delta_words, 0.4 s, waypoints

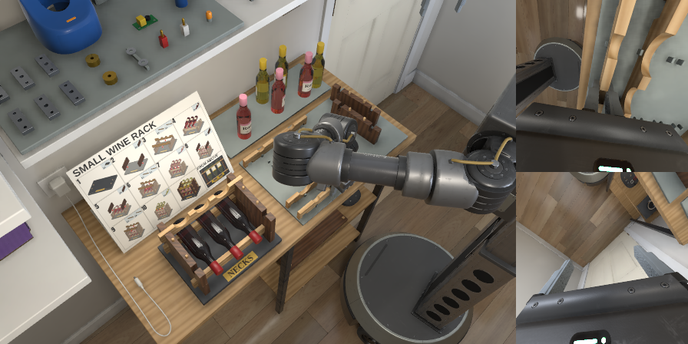R 594 925 1219, 0 100 0, -99 0 -15, 110. L 227 1189 698, 0 100 0, -66 0 75, 12. Base. Camera 1216, 0 84 54, 100 0 0

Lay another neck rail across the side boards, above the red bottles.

R right 0 L left 49 up 138 near 38 tipaway 0 close 12 B500500500
